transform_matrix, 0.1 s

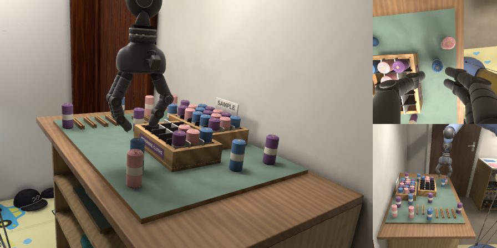R 585 -212 136, 0 -1 -100, -99 -16 0, 44, tips 0 -34 176, 15 33 178, -15 32 178. Base. Camera 479 -918 339, 29 92 -28, 96 -28 8
matrix: 0.165 -0.986 0.001 0.585 -0.986 -0.165 -0.006 -0.212 0.006 -0.001 -1.000 0.136; gripper: 0.044; thumb: 0.000 -0.034 0.176; index: 0.015 0.033 0.178; middle: -0.015 0.032 0.178
base: 0.000 0.000 0.000

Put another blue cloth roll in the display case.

matrix: 0.164 -0.986 -0.007 0.579 -0.986 -0.164 -0.008 -0.215 0.007 0.008 -1.000 0.122; middle: -0.015 0.033 0.178
